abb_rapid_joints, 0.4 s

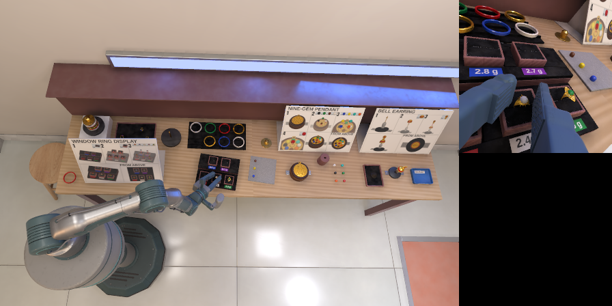R joints 64 76 93 146 57 2, 442 -590 49, 76 -50 -41, -52 -85 7, 24. Torso joints 312. Base. Camera -13 -637 1630, 36 0 -93, 11 -99 4
MoveAbsJ [64.5,76.5,92.7,145.6,56.7,2.2], vmax, fine, tool0;
g_MoveTo 24.4;
Set_torso [311.7];
Set_base [0.0,0.0,0.0];

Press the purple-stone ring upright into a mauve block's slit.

MoveAbsJ [64.3,72.1,96.4,145.6,56.1,2.6], vmax, fine, tool0;
Set_base [0.0,-0.1,0.0];
